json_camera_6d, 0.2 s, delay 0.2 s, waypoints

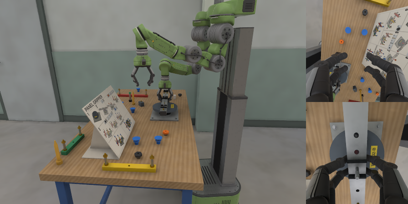R 88 -17 1415, 2 94 33, 99 2 -10, 33, tips 18 -24 146, 18 25 146, -18 25 146, -18 -25 146. L -53 -104 1043, 2 94 33, -99 6 -11, 46, tips 18 31 146, 18 -31 146, -18 -31 146, -18 31 146. Base. Camera 572, -2 -94 -33
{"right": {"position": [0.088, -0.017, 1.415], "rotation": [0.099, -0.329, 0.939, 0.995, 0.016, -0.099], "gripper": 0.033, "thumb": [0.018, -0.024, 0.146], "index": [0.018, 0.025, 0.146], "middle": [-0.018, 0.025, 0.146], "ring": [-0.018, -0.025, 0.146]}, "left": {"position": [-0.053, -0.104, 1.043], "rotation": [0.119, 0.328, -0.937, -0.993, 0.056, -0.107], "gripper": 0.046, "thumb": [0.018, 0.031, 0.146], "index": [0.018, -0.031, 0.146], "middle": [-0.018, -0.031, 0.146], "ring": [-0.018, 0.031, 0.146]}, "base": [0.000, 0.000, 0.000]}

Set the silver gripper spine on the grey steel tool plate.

{"right": {"position": [0.089, -0.010, 1.417], "rotation": [0.103, -0.326, 0.940, 0.994, 0.018, -0.103], "gripper": 0.018, "thumb": [0.018, 0.002, 0.134], "index": [0.018, -0.013, 0.127], "middle": [-0.018, -0.012, 0.128], "ring": [-0.018, 0.012, 0.128]}, "left": {"position": [-0.053, -0.104, 1.043], "rotation": [0.119, 0.329, -0.937, -0.993, 0.055, -0.107], "gripper": 0.046, "thumb": [0.018, 0.031, 0.146], "index": [0.018, -0.031, 0.147], "middle": [-0.018, -0.031, 0.147], "ring": [-0.018, 0.031, 0.147]}, "base": [0.000, 0.000, -0.001]}
